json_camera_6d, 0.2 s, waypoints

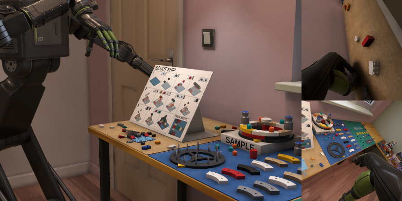R -168 -160 1316, 1 98 17, 88 8 -47, 96, tips 15 -12 123, 21 106 124, 4 106 125, -13 107 122, -28 104 102. L 207 65 1948, 33 72 61, -83 -9 56, 11, tips 14 -28 124, 15 -65 125, 7 -43 74, -10 -40 66, -21 -39 60. Base. Camera 416, -1 -98 -17
{"right": {"position": [-0.168, -0.160, 1.316], "rotation": [0.472, -0.156, 0.868, 0.882, 0.078, -0.465], "gripper": 0.096, "thumb": [0.015, -0.012, 0.123], "index": [0.021, 0.106, 0.124], "middle": [0.004, 0.106, 0.125], "ring": [-0.013, 0.107, 0.122], "little": [-0.028, 0.104, 0.102]}, "left": {"position": [0.207, 0.065, 1.948], "rotation": [-0.453, 0.690, -0.565, -0.827, -0.089, 0.556], "gripper": 0.011, "thumb": [0.014, -0.028, 0.124], "index": [0.015, -0.065, 0.125], "middle": [0.007, -0.043, 0.074], "ring": [-0.010, -0.040, 0.066], "little": [-0.021, -0.039, 0.060]}, "base": [0.000, 0.000, 0.000]}

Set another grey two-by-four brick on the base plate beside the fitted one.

{"right": {"position": [-0.167, -0.160, 1.317], "rotation": [0.472, -0.157, 0.868, 0.882, 0.078, -0.465], "gripper": 0.096, "thumb": [0.015, -0.012, 0.123], "index": [0.021, 0.106, 0.124], "middle": [0.004, 0.106, 0.125], "ring": [-0.013, 0.107, 0.122], "little": [-0.028, 0.104, 0.102]}, "left": {"position": [0.206, 0.067, 1.948], "rotation": [-0.455, 0.689, -0.565, -0.827, -0.090, 0.555], "gripper": 0.007, "thumb": [0.015, -0.033, 0.124], "index": [0.016, -0.060, 0.125], "middle": [0.007, -0.043, 0.074], "ring": [-0.010, -0.040, 0.066], "little": [-0.021, -0.039, 0.059]}, "base": [0.000, 0.000, 0.000]}
